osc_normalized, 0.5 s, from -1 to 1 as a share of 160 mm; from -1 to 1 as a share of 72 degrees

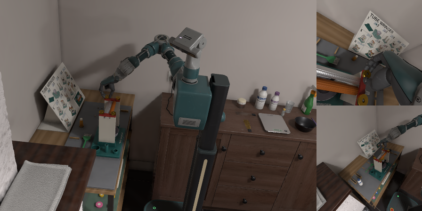R 483 -218 259, -1 -1 -100, 98 -20 0, 16, tips 14 31 124, 26 61 125, 8 63 125, -10 43 56, -22 41 51. Base. Camera 205 1353 1194, -1 -85 -52, -99 -5 10

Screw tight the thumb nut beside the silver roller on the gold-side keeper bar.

[0.006, 0.003, 0.000, -0.002, -0.006, -0.078, 0.97, 0.008, -0.001, -0.006, 0.000, 0.000, 0.000, 0.000, 0.000, 0.000, 0.000, 0.000, 0.000, 0.000, 0.000, 0.000, 0.000, 0.000, 0.000]
